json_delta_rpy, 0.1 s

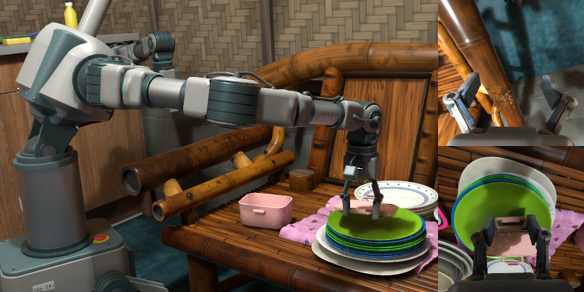R 580 -555 119, 0 1 -100, -57 82 1, 52. L 424 158 281, 0 0 -100, 0 100 0, 96. Base. Camera -199 -1374 577, 45 86 -25, 87 -48 -7

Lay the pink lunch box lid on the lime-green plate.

{"right": {"position": {"x": 1.4, "y": -3.7, "z": -2.1}, "grip": 0.46}}
